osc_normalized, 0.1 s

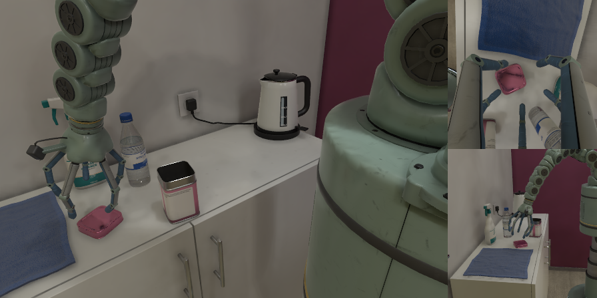R 572 285 86, 32 13 -94, 65 -75 11, 106, tips 0 -60 192, 56 -18 191, 34 47 192, -35 48 192, -56 -18 191. Camera -50 360 470, 71 -54 -46, -62 -78 -5

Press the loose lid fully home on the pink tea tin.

[0.000, 0.000, 0.000, 0.000, 0.000, 0.000, -0.16, 0.000, 0.000, 0.000, 0.000, 0.000, 0.000, 0.000, 0.000, 0.000, 0.000, 0.000, 0.000, 0.000, 0.000, 0.000]
